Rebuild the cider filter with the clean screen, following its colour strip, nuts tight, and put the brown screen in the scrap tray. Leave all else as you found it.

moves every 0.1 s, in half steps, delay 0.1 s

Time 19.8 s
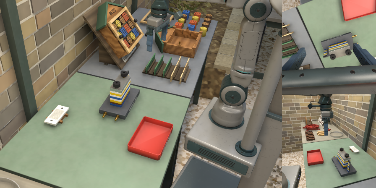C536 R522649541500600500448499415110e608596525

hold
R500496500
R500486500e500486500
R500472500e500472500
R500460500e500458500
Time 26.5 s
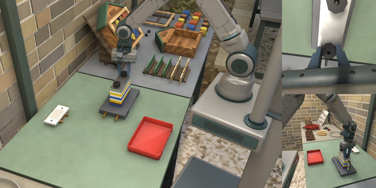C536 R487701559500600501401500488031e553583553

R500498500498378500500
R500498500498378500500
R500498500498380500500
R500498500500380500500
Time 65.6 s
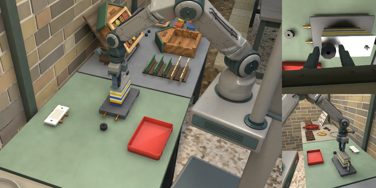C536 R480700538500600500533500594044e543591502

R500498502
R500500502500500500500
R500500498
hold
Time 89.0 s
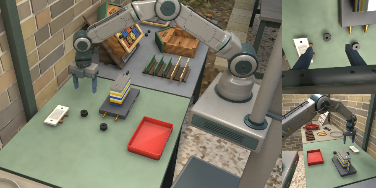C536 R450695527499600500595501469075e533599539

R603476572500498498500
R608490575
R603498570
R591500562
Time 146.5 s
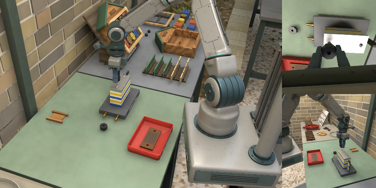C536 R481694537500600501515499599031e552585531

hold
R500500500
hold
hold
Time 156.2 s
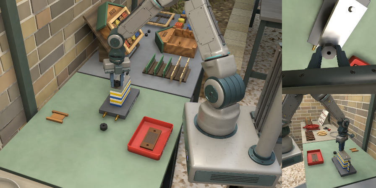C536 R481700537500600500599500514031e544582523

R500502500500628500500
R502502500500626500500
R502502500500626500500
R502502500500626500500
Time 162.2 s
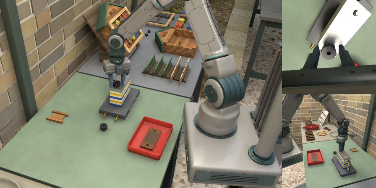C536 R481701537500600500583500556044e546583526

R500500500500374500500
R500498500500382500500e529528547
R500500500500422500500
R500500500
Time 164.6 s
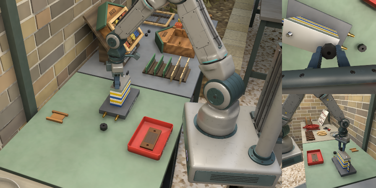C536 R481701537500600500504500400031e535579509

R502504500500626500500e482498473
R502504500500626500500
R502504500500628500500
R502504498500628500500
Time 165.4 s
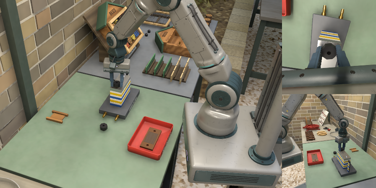C536 R481701538500600500404500526031e525579494

R500504498500626498500
R500504498500628498500
R500504498500628498500
R500506500500628498500
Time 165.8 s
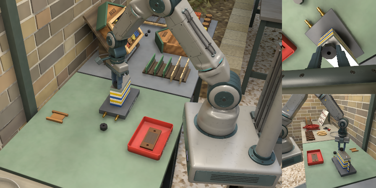C536 R481701537499600500459499591031e520581487

R500506500500626498500
R500506500500626498500e473520469
R500506500500620498500
R500506500498580498500
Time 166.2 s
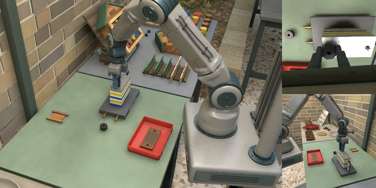C536 R481700537499600501533500594031e516583481

hold
hold
hold
R500506500498494498513
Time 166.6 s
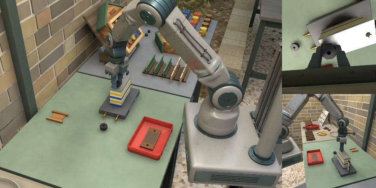C536 R481700537499600501556500583031e514585478

R500506500498480498500
R500504500498440498500
R500500500500400500500
R500498500500376502500
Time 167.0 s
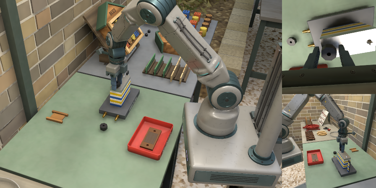C536 R481701537500600500522500598044e516584482

R500500500498370500500
R500500500498370500500
R500498500500372500500
R500498498500372502500
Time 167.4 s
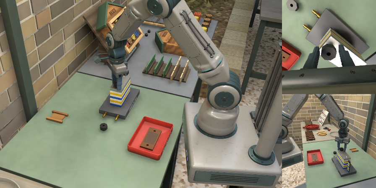C536 R481701538500600500447500585044e520581488

R500498498500372502500
R502500500498372500500
R500500500500372500500
R500500500500372500500
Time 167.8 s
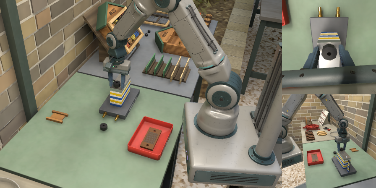C536 R481701537500600500400500501044e526579496

R500500500500372500500
R502500500500372500500
R500500500500372500500
R500500500500372500500
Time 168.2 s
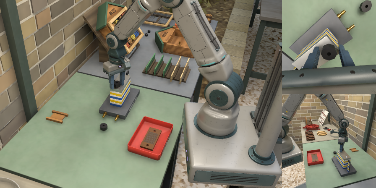C536 R481701537500600500436500423044e531578503

R500500500500372500500
R500500500500372500500
R502500500500372500500e525504542
R500500500500372500500
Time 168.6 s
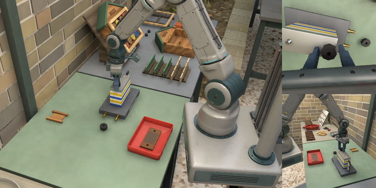C536 R481701537500600500520500402044e535579510

R500500500500372500500
R500498500500370500500
R500498500500372500500
R502500500500372500500
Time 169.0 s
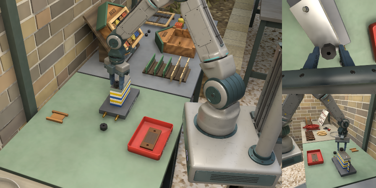C536 R481701537500600500583500445044e539580516

R500500500500372500500
R500500500500372500500
R500500500500372500500
R500500500500372500500
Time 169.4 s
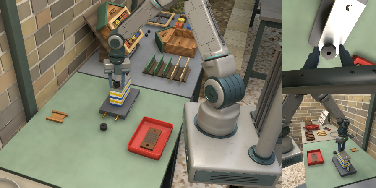C536 R481701537500600500596500529044e544582523

R500500500500380500500
R500500500500422500500
R500500500500466500500
hold
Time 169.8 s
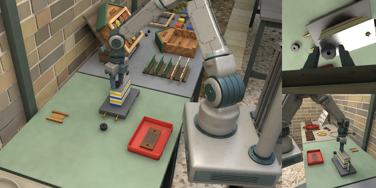C536 R481701537500600500556500583044e548586530

hold
hold
R500500500500508500460
R500500500500520500460
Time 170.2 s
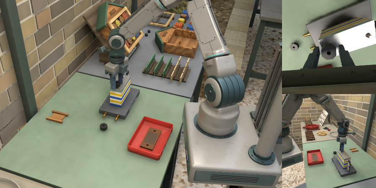C536 R481701537500600500555500583041e548586530

R500500500500558500469
R500500500500598500500
R500500500500622500500
R500502500500628500500
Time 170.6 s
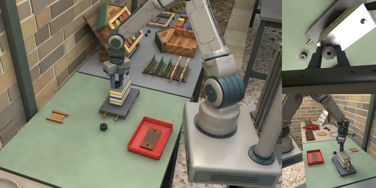C536 R481701537500600500592500539031e544583525

R500502500500628500500
R500502500500628500500
R502502500500628500500
R502502500500628500500e481492469
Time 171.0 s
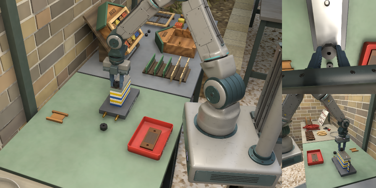C536 R481701537500600500593500463031e541581519

R502502500500628500500
R502502500500626500500
R502502500500626500500
R502502500500628500500
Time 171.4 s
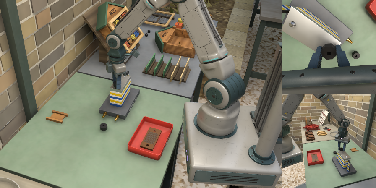C536 R481701537500600500521500402031e536579510

R502502500500628500500
R502502500500628500500
R502502500500628500500
R502502500500628500500
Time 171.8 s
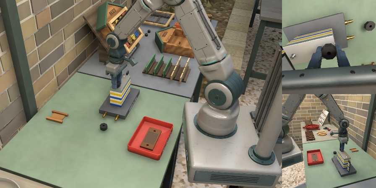C536 R481701537500600500446500416031e532578505

R502504500500628500500
R502504500500628500500
R502504498500628498500
R500504498500628498500
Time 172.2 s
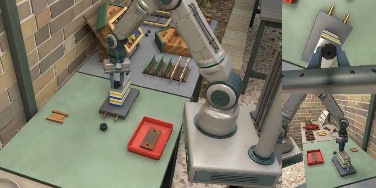C536 R481701537500600500401500488031e528579498

R500504498500628498500
R500504500500628498500
R500504500500628498500
R500504500500628498500e475514471
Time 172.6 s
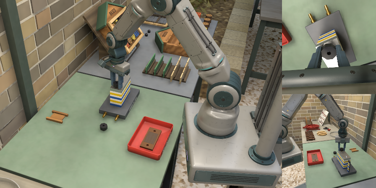C536 R481701537499600501428499569031e523580491

R500504500500628498500
R500504500498622498500
R500504500498580498500
R500504500498534498500
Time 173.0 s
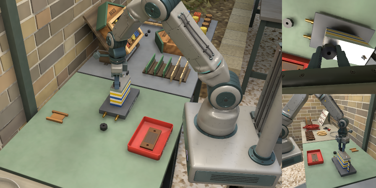C536 R481701537499600501503499600031e518582484

hold
hold
R500504500498528498500
R500504500498550498500
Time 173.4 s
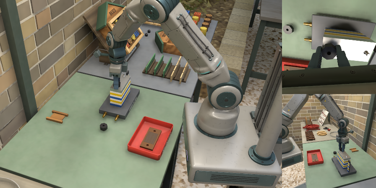C536 R481701537499600501515499599031e517583482

R500504500498542498500
hold
R500504500500508500500
hold
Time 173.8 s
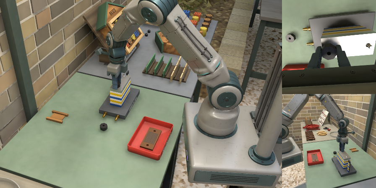C536 R481701537500600500532500595032e515584481

hold
R500504500500504500514
hold
hold
hold
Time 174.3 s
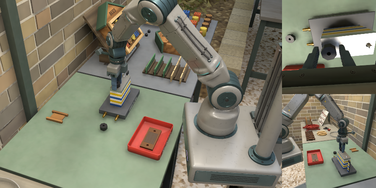C536 R480701537500600500533500594046e515584481

hold
hold
R500480500500496500500
R500462500500490500504
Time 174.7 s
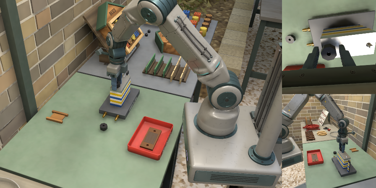C536 R481701537500600500534500594046e515584481

R500452500500474500500
R502458498500456500500
R495462487500434500500
R490470472500416500500
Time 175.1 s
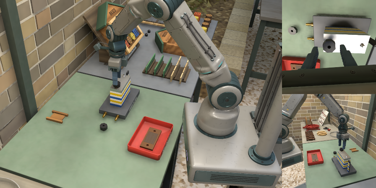C536 R480693537500600500512500599050e520580480

R483482452500400500500
R479498441500390500500
R478516435500384500500
R480534437500382500500
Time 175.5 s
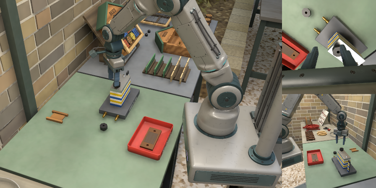C536 R476691526500600501437499577050e527575480

R481546443498382500500
R483554449498382500500
R483560450500382500500
R483564450500382500500
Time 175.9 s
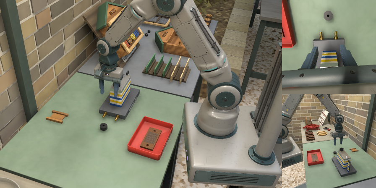C536 R473701515500600500400500506050e524578483

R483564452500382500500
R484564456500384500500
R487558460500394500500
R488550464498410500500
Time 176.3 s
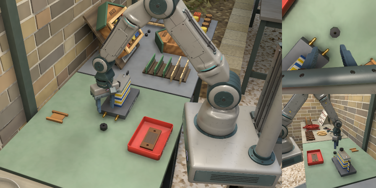C536 R470712507500600501420500440050e519582486

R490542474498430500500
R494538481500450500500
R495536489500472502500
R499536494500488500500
